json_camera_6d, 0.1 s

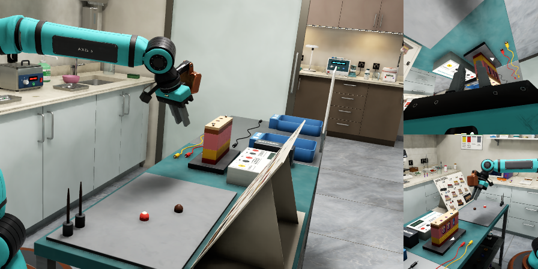R -60 -43 1267, 25 78 57, -72 -24 65, 24. Camera 480, 10 -96 -25
{"arm": {"position": [-0.060, -0.043, 1.267], "rotation": [-0.647, 0.571, -0.505, -0.721, -0.242, 0.649], "gripper": 0.024}}

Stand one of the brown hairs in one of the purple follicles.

{"arm": {"position": [-0.095, -0.026, 1.207], "rotation": [-0.713, 0.541, -0.446, -0.643, -0.251, 0.724], "gripper": 0.024}}
